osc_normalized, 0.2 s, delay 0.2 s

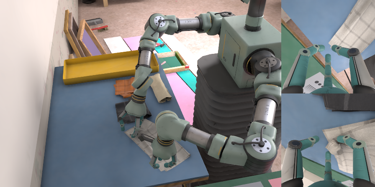R 577 119 30, 31 26 -92, -91 37 -20, 56, tips 0 -36 146, 31 18 147, -31 18 147. L 482 347 68, 7 -14 -99, -2 -99 14, 23, tips 0 20 146, 17 -9 147, -17 -10 147. Base. Camera 609 1028 961, -8 -78 -62, -99 14 -5

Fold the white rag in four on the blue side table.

[0.001, -0.028, -0.006, 0.000, 0.000, 0.000, 0.22, 0.000, 0.000, 0.000, 0.000, 0.000, 0.000, 0.000, 0.000, 0.000, 0.000, 0.000, 0.000, 0.000, 0.000, 0.000, 0.68, 0.000, 0.000, 0.000, 0.000, 0.000, 0.000, 0.000, 0.000, 0.000, 0.000, 0.000, 0.000]
